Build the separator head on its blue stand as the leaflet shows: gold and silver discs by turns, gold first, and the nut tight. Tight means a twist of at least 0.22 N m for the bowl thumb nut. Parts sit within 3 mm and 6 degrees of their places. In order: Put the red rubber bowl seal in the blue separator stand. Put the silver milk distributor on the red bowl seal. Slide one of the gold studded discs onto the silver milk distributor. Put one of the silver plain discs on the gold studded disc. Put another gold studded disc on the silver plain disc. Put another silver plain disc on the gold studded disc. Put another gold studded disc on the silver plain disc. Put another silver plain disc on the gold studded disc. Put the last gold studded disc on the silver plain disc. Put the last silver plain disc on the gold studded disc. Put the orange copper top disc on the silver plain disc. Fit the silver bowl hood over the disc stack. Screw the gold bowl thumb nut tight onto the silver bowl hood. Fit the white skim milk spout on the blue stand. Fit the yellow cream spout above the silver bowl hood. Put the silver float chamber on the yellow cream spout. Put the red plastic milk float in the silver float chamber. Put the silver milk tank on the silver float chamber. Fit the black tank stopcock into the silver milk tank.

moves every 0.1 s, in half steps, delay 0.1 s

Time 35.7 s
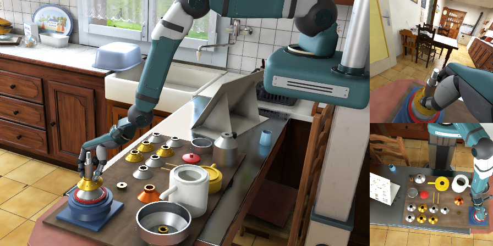C523 R436654503481588458410501543019t516521624i515566625m507544566e507528519

R499520504t500509499i501494499m500501499
Rm500501498
Rt500511498i501493498
R501500502t500512497i501492498
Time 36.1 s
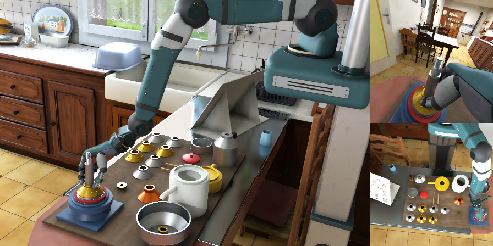C523 R436659503480588458410500543019t516521625i515566625m507545564e507533519

Rt500513497
Rt500506499i501496499
Rt500500501i500500501
Rt500497500i500502500
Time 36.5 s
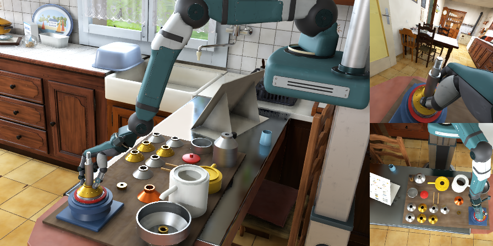C523 R436659503480588458410500543019t516521624i516566625m507545563e507533519

Rt500496500i500504500
Rt500494499i500510499m500499503
Rt499494500m500499506
Rt499498500
